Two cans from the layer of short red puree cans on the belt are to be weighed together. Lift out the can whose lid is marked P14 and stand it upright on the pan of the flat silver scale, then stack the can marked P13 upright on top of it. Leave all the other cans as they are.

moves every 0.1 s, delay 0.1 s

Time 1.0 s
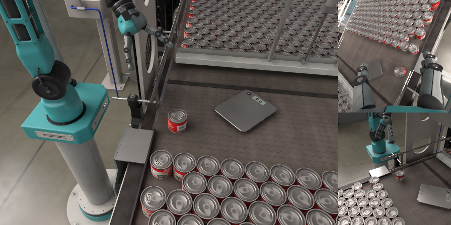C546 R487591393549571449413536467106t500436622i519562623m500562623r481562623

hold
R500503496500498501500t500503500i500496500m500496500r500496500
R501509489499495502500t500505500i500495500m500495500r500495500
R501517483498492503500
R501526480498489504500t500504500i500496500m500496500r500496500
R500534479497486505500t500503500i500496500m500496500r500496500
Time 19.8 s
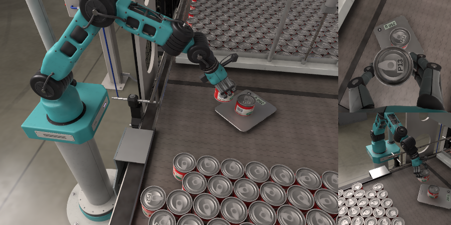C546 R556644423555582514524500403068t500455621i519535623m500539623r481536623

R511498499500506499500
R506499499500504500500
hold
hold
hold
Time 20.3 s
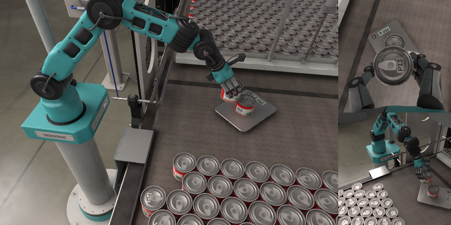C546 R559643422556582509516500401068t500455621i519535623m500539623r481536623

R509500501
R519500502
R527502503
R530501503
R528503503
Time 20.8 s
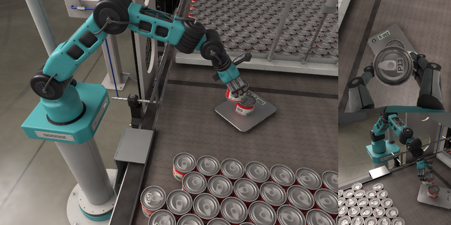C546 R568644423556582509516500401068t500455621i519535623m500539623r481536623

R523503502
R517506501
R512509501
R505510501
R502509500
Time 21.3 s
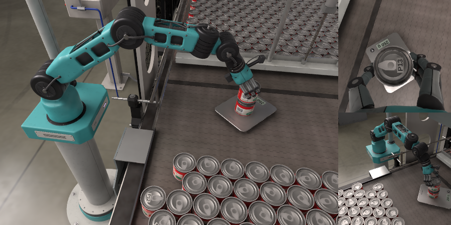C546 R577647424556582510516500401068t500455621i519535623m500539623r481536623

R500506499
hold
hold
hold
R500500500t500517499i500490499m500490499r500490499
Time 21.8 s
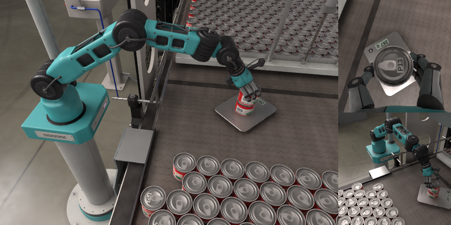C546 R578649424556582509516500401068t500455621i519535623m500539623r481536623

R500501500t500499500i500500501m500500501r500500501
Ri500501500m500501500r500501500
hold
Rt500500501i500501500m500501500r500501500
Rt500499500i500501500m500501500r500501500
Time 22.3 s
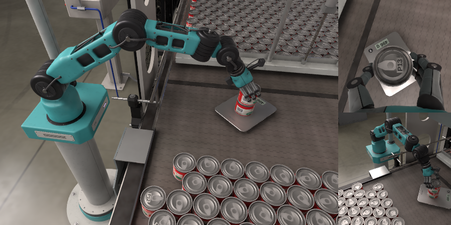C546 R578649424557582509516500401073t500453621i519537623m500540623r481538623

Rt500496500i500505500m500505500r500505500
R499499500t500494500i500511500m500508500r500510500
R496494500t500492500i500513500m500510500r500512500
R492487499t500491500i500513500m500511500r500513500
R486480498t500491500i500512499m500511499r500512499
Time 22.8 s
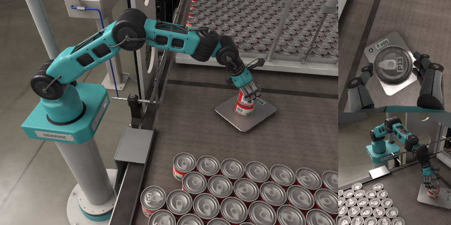C546 R577648424556582509516500401088t500446621i519548624m500549623r481548624

R481474497t500492500i500512499m500511499r500509500
R478468497t500494501i500507500m500508500r500509500
R478467496i500505500r500506500
R479469497t500498500i500502500
R482474497
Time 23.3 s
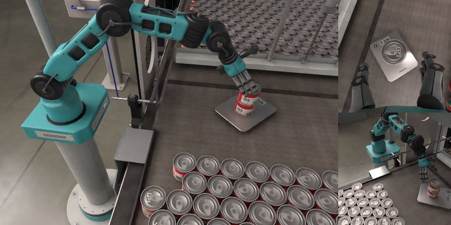C546 R566633422557582509516500401106t500436622i519562623m500563623r481563623

R486480498
R490485498
R495491499
hold
hold
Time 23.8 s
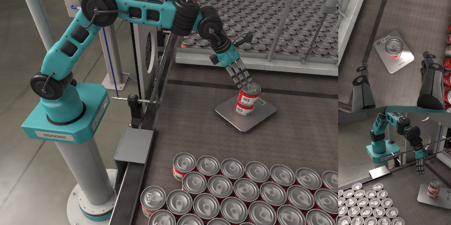C546 R561625421556582509516500401106t500436622i519562623m500562623r481563623

hold
hold
hold
hold
hold
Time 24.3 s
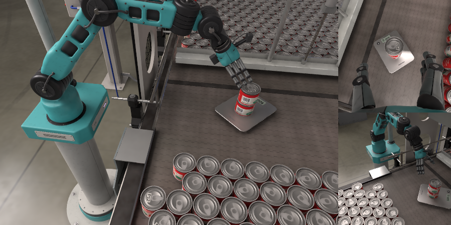C546 R561625421556582509516500401106t500436622i519562623m500562623r481563623

hold
hold
hold
hold
hold
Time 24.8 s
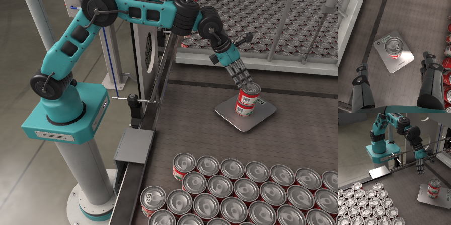C546 R561625421556582509516500401106t500436622i519562623m500562623r481563623

done
